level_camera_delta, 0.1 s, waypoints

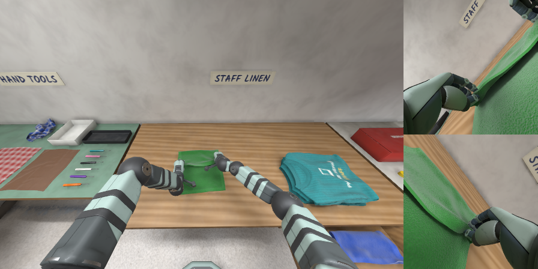R 89 710 529, -2 98 21, -3 -21 98, 0, tips 13 39 102, 15 51 106, 2 48 105, -11 43 102. L -121 703 498, -5 78 62, 5 62 -78, 0, tips 16 -37 103, 22 -47 105, 4 -46 105, -11 -41 102. Base. Head 0 42. Camera 1534, 0 67 74, 100 0 0

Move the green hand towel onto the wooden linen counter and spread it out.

R502502492497500499500t504520488i501480492m501492496r500501500 L500502492497500500500t500477488i494515493m500508496r500499500 B500500500 E503501
